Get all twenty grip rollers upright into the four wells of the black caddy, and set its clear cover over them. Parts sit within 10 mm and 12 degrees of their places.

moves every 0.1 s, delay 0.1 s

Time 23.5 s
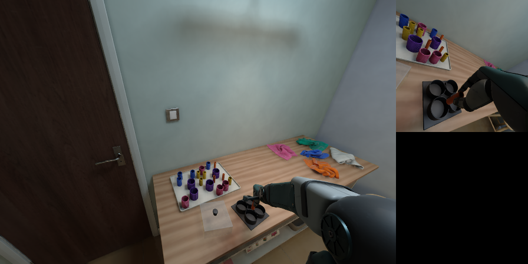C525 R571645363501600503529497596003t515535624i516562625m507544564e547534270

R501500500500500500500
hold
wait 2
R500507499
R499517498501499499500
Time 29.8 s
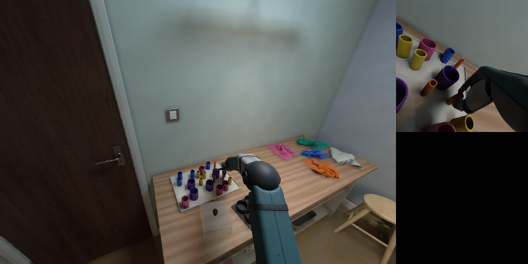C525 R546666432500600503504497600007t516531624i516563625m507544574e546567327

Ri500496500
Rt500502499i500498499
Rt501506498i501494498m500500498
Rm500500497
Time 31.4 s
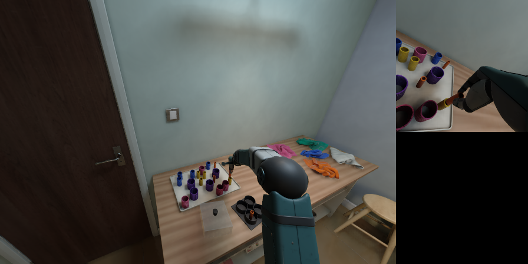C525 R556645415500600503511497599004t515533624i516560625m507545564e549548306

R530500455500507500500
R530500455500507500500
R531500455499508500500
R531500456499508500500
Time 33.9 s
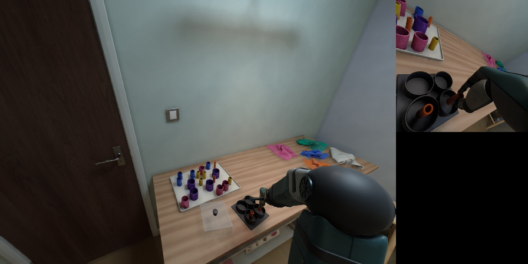C525 R585661371501600502537498593004t515533624i516560625m507545564e556540289

R500513499
hold
Rt502506498
R500500500
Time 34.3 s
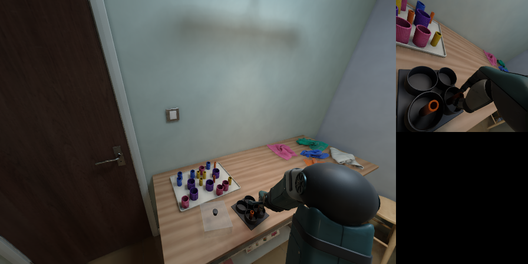C525 R585666370501600502537498593004t515533624i516560625m507545564e558542294

hold
Rt501505499i501496499
Rt500502500i500499500
Rt500499500i500501500
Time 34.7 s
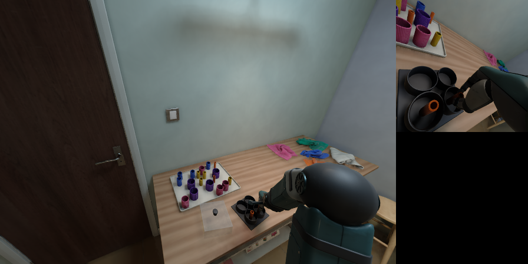C525 R585666371501600502537498593005t516533624i516560625m507545564e558542294

Rt500497500i500503500
Rt500496500i500504500
hold
Rt500497500m500500502
Rt499498500i499502500m500497504
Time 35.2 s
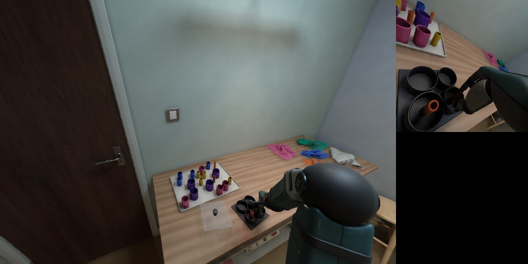C525 R585666370501600502537498593011t516529624i516564625m507545564e558542294

R500499500m499499507
R500492500
R499484502t500499500m500501504
R494477511500497500500
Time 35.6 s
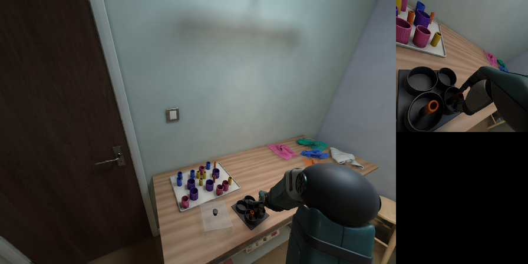C525 R585664371501600502537498593013t515528624i515567625m506544571e557541291

R487474523500495500500m500500502
R480481535500493500500m500500502
R475491542500492500500
R473498546500492500500
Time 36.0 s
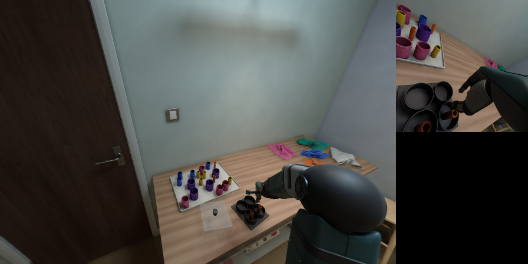C525 R579655382501600502530498596013t515527624i515567625m507543573e554541294

R472499547500492500500
R471500547501493500500
R471500547501493501500
R472500546501494500500
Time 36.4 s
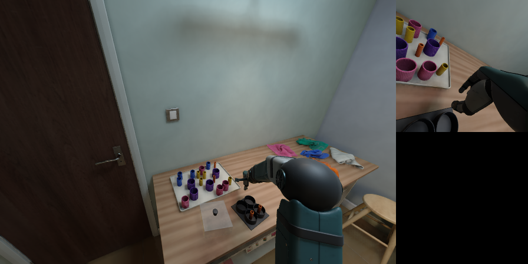C525 R569655399501600502520498598013t515527624i515567625m507544574e553546303

R474500544501494500500
R478500537501496500500
R482500528501497501500
R488500518501498500500
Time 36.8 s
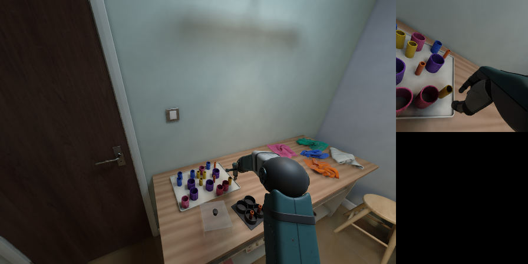C525 R559655417501600502512498599013t515527624i515567625m507544574e550554314

R493500509
R497500503
R499499501500500500500
hold
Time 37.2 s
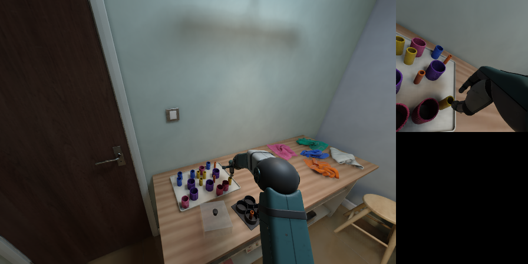C525 R556655422500600502510497600013t515527624i515567625m507544574e549557317

hold
hold
R500505500t500495500i500505500
R500510500
R500514500
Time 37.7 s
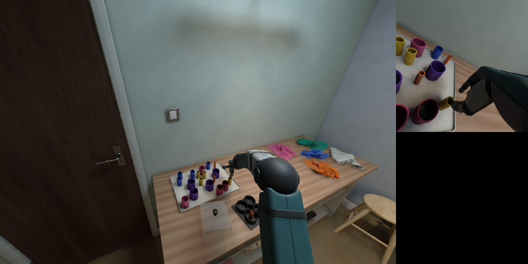C525 R556655423500600502509498600015t515526624i515568625m507544574e549557318

R500516500
R500518500
R500517500
R500514500
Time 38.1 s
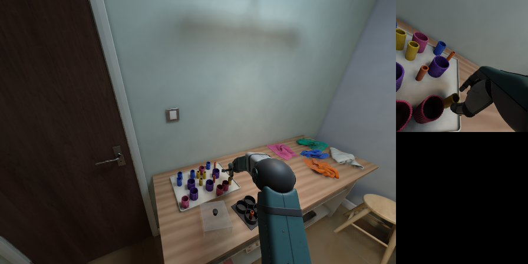C525 R556662423500600502509498600021t515522624i515572625m507544574e550560320

R500510500
hold
hold
hold
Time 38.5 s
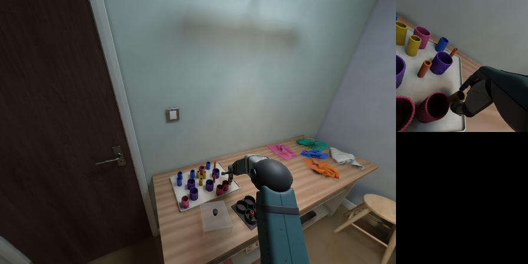C525 R555666423500600502509498600021t515522624i515572625m507544574e550562322

Rt500505500i500495500
hold
Ri500495500
Rt500504500i500495500
Ri500495500
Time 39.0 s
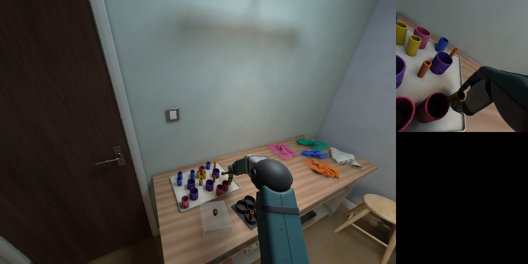C525 R556666423500600502509498600014t515527624i515567625m507544574e550562322

Rt500499500i500499500
Rt500503499i501496499m500500499
Rt500506498i501494498m500500497
hold
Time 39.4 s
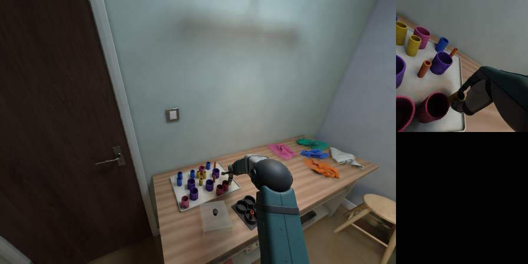C525 R556666423500600502509498600013t515527624i515565626m507544574e550562322

Rt501507499i501494499m500500497
R500496500m500500497
R500489500m500500497
R500476500i500494498m500500497
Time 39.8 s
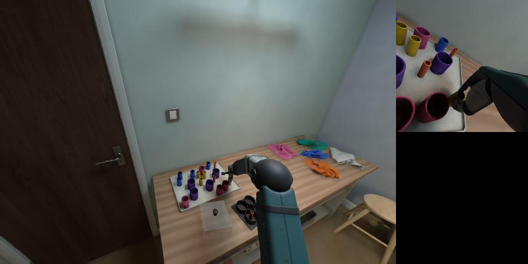C525 R555665423500600502509498600011t515528624i516565626m507544569e550561321

R500461500
R503457491m500500497
R507463476500502500500
R510475462500503500500
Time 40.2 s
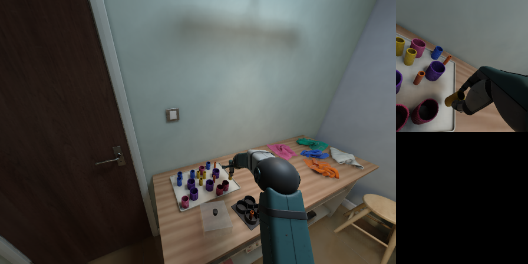C525 R556650420501600503510497599011t515528624i515564625m507544566e549552312

R512487453500503500500
R513496449499504500500
R515500448499504500500
R515500448499505500500
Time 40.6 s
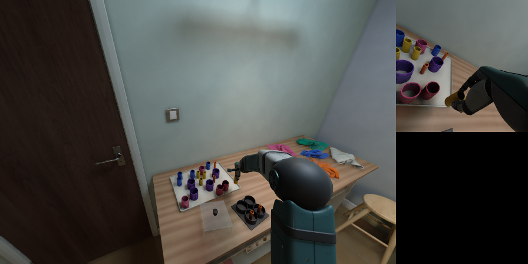C525 R560645403500600503514497599011t515528624i515564625m507544565e550544300

R515500447499505500500
R515501448499505500500
R515501449499505500500
R513500454499505500500
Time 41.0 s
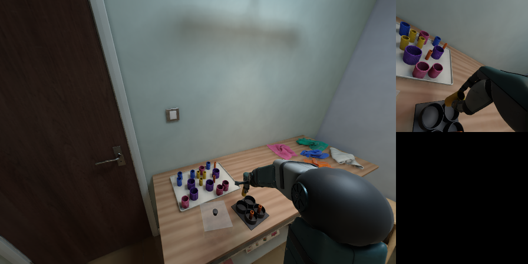C525 R566645381500600503522497598011t515528624i515564625m507544565e549537284

R511500462499505500500
R509501474499504500500
R506501485
R504500493
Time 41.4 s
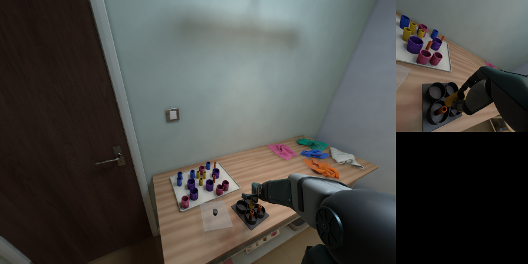C525 R571645364500600503529497596011t515528624i515564625m507544565e547534271

R502500497
hold
hold
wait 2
R500507500
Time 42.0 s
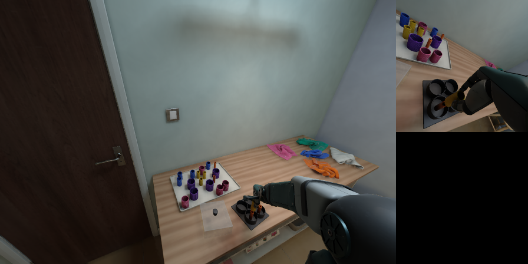C525 R571645363501600502529498596011t515528624i515564625m507544565e547534270

R500514500499500500500
R500517501
R500517500
R500520500
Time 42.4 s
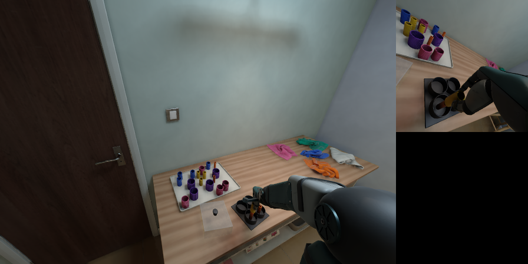C525 R571651363501600501529499596011t515528624i515564625m507544565e549535276

R501524500
R501527500
R500527500
R500521500
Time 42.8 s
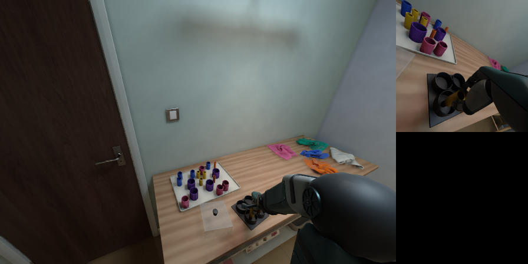C525 R571660363501600501529499596011t515528624i515564625m507544565e551537283

R500513500
R500505500
hold
hold
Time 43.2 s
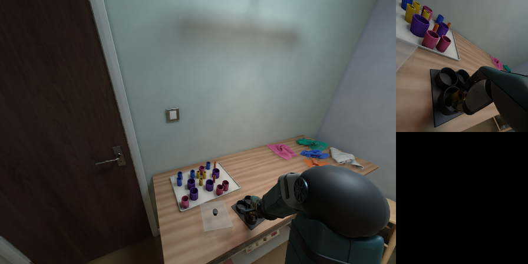C525 R571666363501600501529499596011t515528624i515564625m507544565e553539288

Rt500503499i500497499
Rt501500500i500499500
Rt500498500i500502500
Rt500496500i500504500
Rt500495500i500506500m500500502
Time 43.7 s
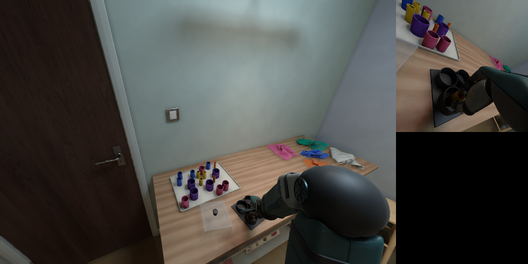C525 R571666363501600501529499596015t515526624i515567625m507544565e553539288

Rm500500505
Rm500500506
Rm499500506
R500496500
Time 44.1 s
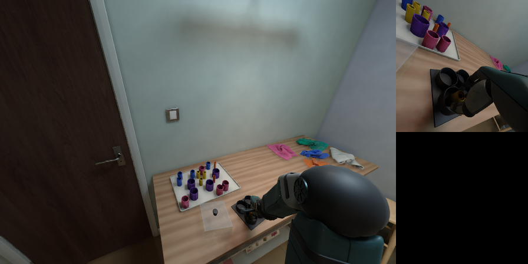C525 R571666363501600501529499596021t515522624i515572625m507544571e553539288

R500489500
R495481504500499500500m500500502
R488474513500496500500
R478476523500493500500
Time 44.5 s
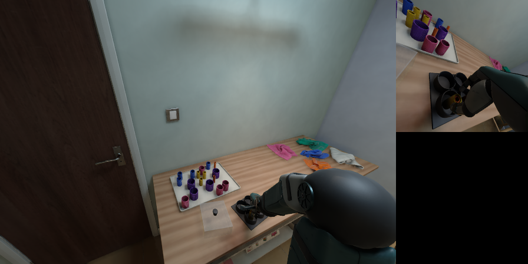C525 R569659365501600501526499597021t515522624i515572625m506543574e550537283

R469486532500491500500
R465495537500490501500
R463499539500490501500
R461499539501491500500
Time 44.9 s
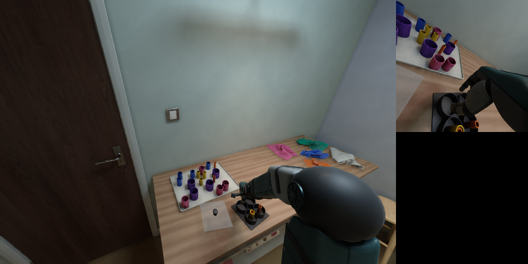C525 R558655378500600501514499599021t515522624i515572625m506543574e548538287

R461500538501491500500
R461500538500492500500
R461500539501492500500
R462500538501493500500
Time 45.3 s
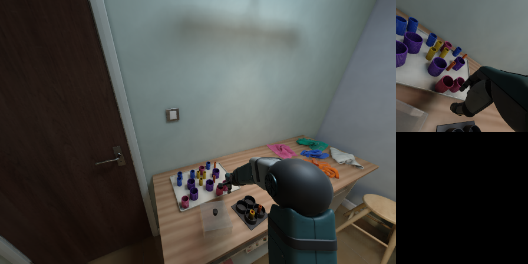C525 R542655394500600501501499600021t515522624i515572625m506543574e545543298

R462501537501493501500
R462500538501494501500
R462500539501494500500
R463500538501494500500
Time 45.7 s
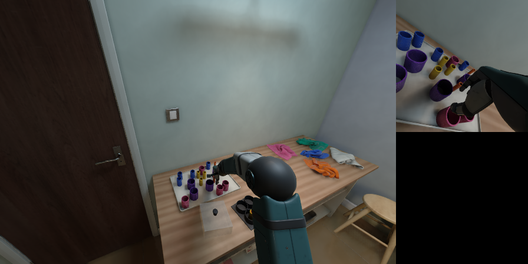C525 R527655411500600501492499600021t515522624i515572625m506543574e540550309

R463500537501494500500
R463500537501495500500
R464500537501496501500
R468500533501496501500
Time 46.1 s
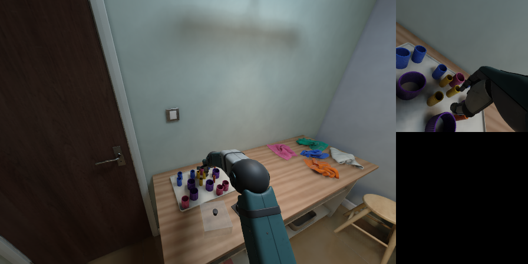C525 R511655427500600502483498599021t515522624i515572625m506543574e534560320

R474500526501497500500
R482500518501498500500
R489500510
R495500505
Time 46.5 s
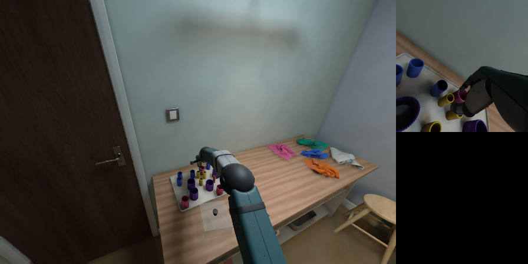C525 R502655437500600502479498598021t515522624i515572625m506543574e529571328

hold
hold
R500500500500500500500
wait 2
R500507499
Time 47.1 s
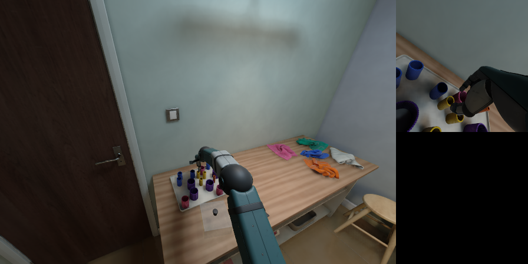C525 R501655438499600502479498598021t515522624i515572625m506543574e528572328

R500514499
R500522500
R500524500
R500520500
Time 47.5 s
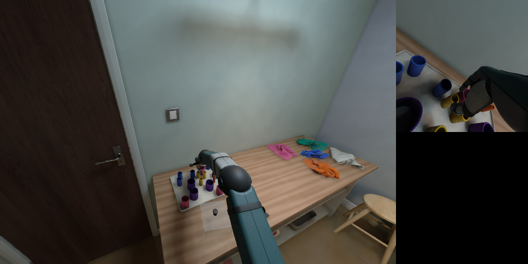C525 R501662438499600502479498598021t515522624i515572625m506543574e528574330

R500513500
R500506500
hold
hold
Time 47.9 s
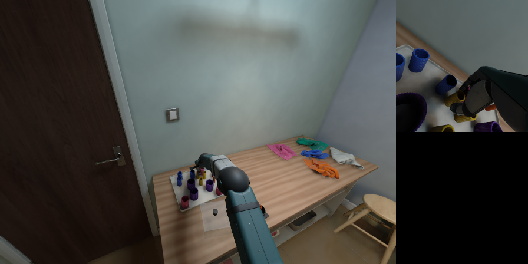C525 R501666438499600502479498598021t515522624i515572625m506543574e528577331

Rt500505500i500495500
hold
Rt500505500i500495500
Rt500504500i500495500
Rt500504500i500495500
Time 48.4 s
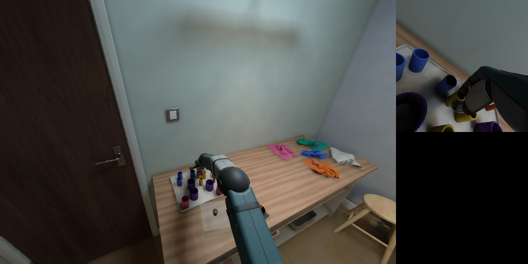C525 R501666438499600502479498598013t515527624i515566626m506543574e528577331

Rt500504500i500497500
Rt500503499i500496499m500500499
Rt500506498i501493498m500500497
hold
Rt500508498i501492498m500500497
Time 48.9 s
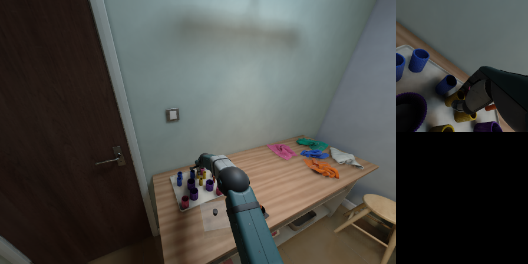C525 R501666438499600502479498598011t515528624i515565626m506543573e528577331

R500498500i501493498m500500497
R500492500m500500497
R500483500t501507499m500500497
R500468500
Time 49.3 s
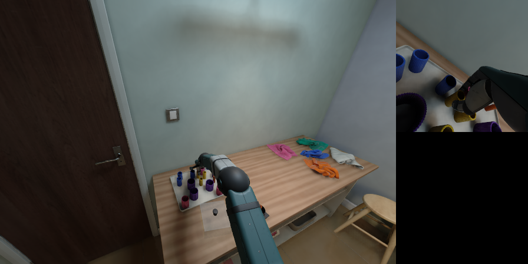C525 R501664438499600502479498598011t515528624i515564625m506544569e528575330

R502457498m500500497
R513459489500501500500
R526469479500503500500
R536481472500505500500m500501498
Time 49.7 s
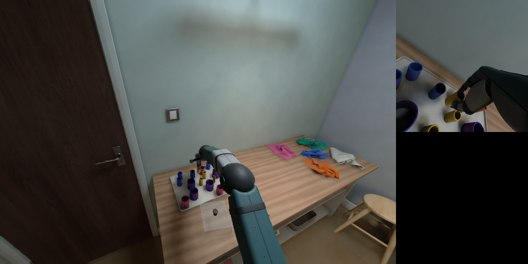C525 R503650436499600502480498598011t515528625i515564625m506544566e530568326

R540492469500505500500
R543498467499506500500
R544500467499507500500
R544500467499507500500
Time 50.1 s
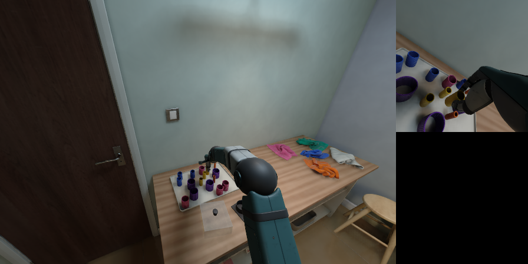C525 R521645421499600503489497599011t515528625i515564625m506545564e538552312

R543500467499507500500
R543500467499507500500
R544500467500508500500
R545500467500508500500
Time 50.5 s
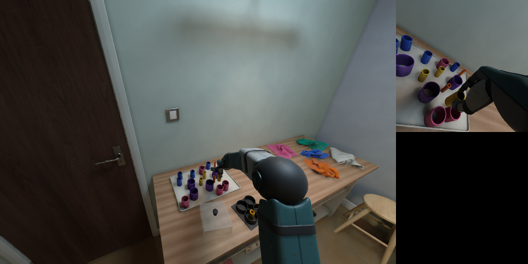C525 R539645407500600503500497600011t515528625i515564625m506545564e544545301

R545500467499508499500
R544500467499509500500
R544500467499510500500
R545500466499510500500
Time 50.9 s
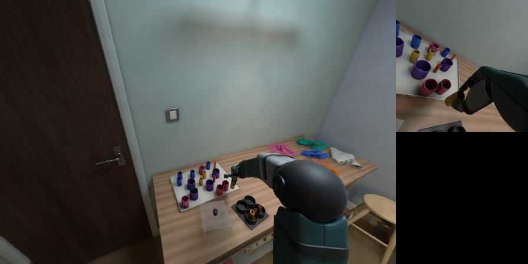C525 R554645395500600503511497599011t515528625i515564625m506545564e547541293

R545500467500510499500
R544500467500511499500t502508498
R543500469499511500500
R537500473499509500500
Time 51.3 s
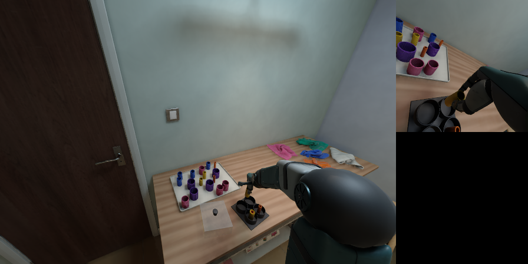C525 R574645379500600503528497596011t515528625i515564625m506545564e551537282

R529500479499507500500
R520500486500505500500
R512500493
hold
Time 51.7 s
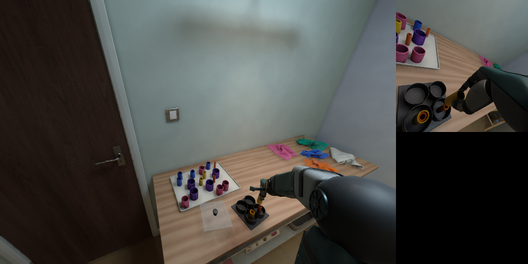C525 R584645371500600503537497593011t516529624i515564625m506545564e552536279

R503500499499500500500
hold
R501500500500500500500
R500500500
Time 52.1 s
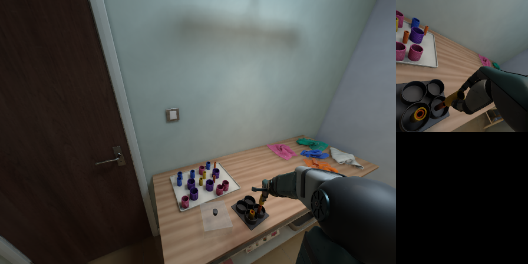C525 R585645370501600502538498593011t516529624i515564625m506545564e552536279

hold
hold
R500507500
R500513500499500500500
R500517500
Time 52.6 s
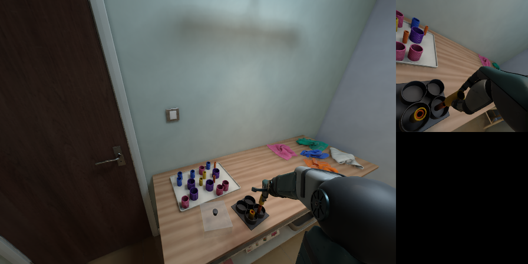C525 R585647370501600502538498593011t516529624i515564625m506545564e553537281

R500517500
R500520500
R500525501
R500527501500500500500
